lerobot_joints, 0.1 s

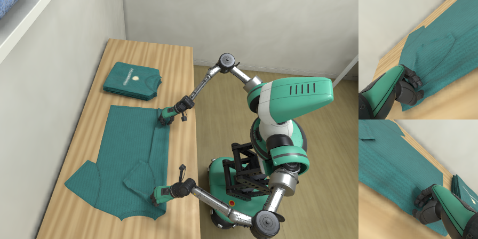R joints -54 139 54 101 63 -48 73, 625 -157 17, 2 0 -100, 100 1 2, 12, tips 16 35 124, 21 63 125, 4 62 125, -13 58 122, -27 59 109. L joints 100 63 -93 96 62 -53 43, 636 300 18, 3 -1 -100, -100 0 -3, 11, tips 15 -35 124, 21 -59 125, 4 -62 125, -13 -56 122, -28 -58 109. Torso joints 153. Base. Camera 662 675 1134, -8 -61 -79, -99 -1 11
{"right_j1.pos": -54.1, "right_j2.pos": 138.9, "right_j3.pos": 54.4, "right_j4.pos": 100.5, "right_j5.pos": 63.5, "right_j6.pos": -48.4, "right_j7.pos": 73.0, "right_grip.pos": 12, "right_thumb_x.pos": 15.6, "right_thumb_y.pos": 35.4, "right_thumb_z.pos": 123.8, "right_index_x.pos": 20.8, "right_index_y.pos": 62.6, "right_index_z.pos": 125.0, "right_middle_x.pos": 4.5, "right_middle_y.pos": 62.1, "right_middle_z.pos": 124.6, "right_ring_x.pos": -12.5, "right_ring_y.pos": 57.7, "right_ring_z.pos": 121.9, "right_little_x.pos": -27.4, "right_little_y.pos": 59.4, "right_little_z.pos": 109.3, "left_j1.pos": 100.1, "left_j2.pos": 63.3, "left_j3.pos": -93.0, "left_j4.pos": 96.2, "left_j5.pos": 62.2, "left_j6.pos": -52.5, "left_j7.pos": 43.4, "left_grip.pos": 11, "left_thumb_x.pos": 15.3, "left_thumb_y.pos": -34.6, "left_thumb_z.pos": 123.6, "left_index_x.pos": 21.2, "left_index_y.pos": -59.1, "left_index_z.pos": 124.7, "left_middle_x.pos": 4.0, "left_middle_y.pos": -61.7, "left_middle_z.pos": 125.2, "left_ring_x.pos": -12.8, "left_ring_y.pos": -55.6, "left_ring_z.pos": 121.7, "left_little_x.pos": -27.8, "left_little_y.pos": -57.6, "left_little_z.pos": 109.3, "t1.pos": 153.1, "forward.pos": 0.0, "left.pos": 0.0, "turn_left.pos": 0.0}

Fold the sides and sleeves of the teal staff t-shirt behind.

{"right_j1.pos": -53.4, "right_j2.pos": 137.5, "right_j3.pos": 53.8, "right_j4.pos": 103.7, "right_j5.pos": 62.1, "right_j6.pos": -49.3, "right_j7.pos": 74.8, "right_grip.pos": 14, "right_thumb_x.pos": 15.6, "right_thumb_y.pos": 34.5, "right_thumb_z.pos": 124.0, "right_index_x.pos": 21.0, "right_index_y.pos": 62.5, "right_index_z.pos": 124.7, "right_middle_x.pos": 4.5, "right_middle_y.pos": 61.3, "right_middle_z.pos": 124.3, "right_ring_x.pos": -12.5, "right_ring_y.pos": 58.2, "right_ring_z.pos": 121.9, "right_little_x.pos": -27.4, "right_little_y.pos": 59.1, "right_little_z.pos": 109.3, "left_j1.pos": 99.8, "left_j2.pos": 65.3, "left_j3.pos": -93.0, "left_j4.pos": 99.1, "left_j5.pos": 61.3, "left_j6.pos": -52.9, "left_j7.pos": 44.4, "left_grip.pos": 13, "left_thumb_x.pos": 14.7, "left_thumb_y.pos": -32.7, "left_thumb_z.pos": 123.8, "left_index_x.pos": 21.2, "left_index_y.pos": -59.5, "left_index_z.pos": 124.9, "left_middle_x.pos": 4.0, "left_middle_y.pos": -61.3, "left_middle_z.pos": 125.3, "left_ring_x.pos": -12.9, "left_ring_y.pos": -56.4, "left_ring_z.pos": 121.7, "left_little_x.pos": -27.7, "left_little_y.pos": -58.3, "left_little_z.pos": 109.3, "t1.pos": 152.6, "forward.pos": -0.1, "left.pos": 0.0, "turn_left.pos": 0.0}
